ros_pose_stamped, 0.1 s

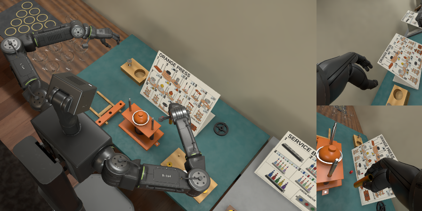R 518 -132 246, 0 0 -100, 71 71 0, 11, tips 13 27 104, 19 52 105, 5 50 105, -9 35 47, -18 35 43. L 562 313 376, 34 -24 -91, -74 52 -42, 34, tips 13 -16 105, 20 -62 105, 5 -63 106, -8 -34 55, -18 -33 49. Base. Camera -141 -567 1622, 41 32 -85, 68 -73 5
right_pose: {position: {x: 0.5184, y: -0.1316, z: 0.2459}, orientation: {x: -0.381, y: -0.924, z: 0.000, w: 0.000}}
right_gripper: {position: 0.0112}
right_thumb: {thumb_x: 0.0129, thumb_y: 0.0272, thumb_z: 0.1042}
right_index: {index_x: 0.0195, index_y: 0.0518, index_z: 0.1053}
right_middle: {middle_x: 0.0047, middle_y: 0.0502, middle_z: 0.1053}
right_ring: {ring_x: -0.0089, ring_y: 0.0355, ring_z: 0.0471}
right_little: {little_x: -0.0182, little_y: 0.0347, little_z: 0.0428}
left_pose: {position: {x: 0.5616, y: 0.3130, z: 0.3762}, orientation: {x: -0.449, y: 0.867, z: -0.192, w: 0.098}}
left_gripper: {position: 0.0339}
left_thumb: {thumb_x: 0.0128, thumb_y: -0.0162, thumb_z: 0.1047}
left_index: {index_x: 0.0197, index_y: -0.0624, index_z: 0.1054}
left_middle: {middle_x: 0.0049, middle_y: -0.0629, middle_z: 0.1058}
left_ring: {ring_x: -0.0083, ring_y: -0.0337, ring_z: 0.0551}
left_little: {little_x: -0.0181, little_y: -0.0332, little_z: 0.0495}
base: {forward: 0.0000, left: 0.0000, turn_left: 0.000}

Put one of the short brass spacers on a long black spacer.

right_pose: {position: {x: 0.5103, y: -0.0671, z: 0.2874}, orientation: {x: -0.381, y: -0.925, z: -0.002, w: 0.000}}
right_gripper: {position: 0.0000}
right_thumb: {thumb_x: 0.0138, thumb_y: 0.0414, thumb_z: 0.0999}
right_index: {index_x: 0.0190, index_y: 0.0440, index_z: 0.1032}
right_middle: {middle_x: 0.0051, middle_y: 0.0429, middle_z: 0.1014}
right_ring: {ring_x: -0.0091, ring_y: 0.0357, ring_z: 0.0469}
right_little: {little_x: -0.0179, little_y: 0.0347, little_z: 0.0427}
left_pose: {position: {x: 0.5614, y: 0.3132, z: 0.3762}, orientation: {x: -0.449, y: 0.867, z: -0.192, w: 0.098}}
left_thumb: {thumb_x: 0.0130, thumb_y: -0.0162, thumb_z: 0.1047}
left_index: {index_x: 0.0197, index_y: -0.0625, index_z: 0.1054}
left_middle: {middle_x: 0.0048, middle_y: -0.0629, middle_z: 0.1058}
left_ring: {ring_x: -0.0083, ring_y: -0.0337, ring_z: 0.0548}
left_little: {little_x: -0.0181, little_y: -0.0333, little_z: 0.0490}
base: {forward: 0.0000, left: 0.0001, turn_left: 0.000}
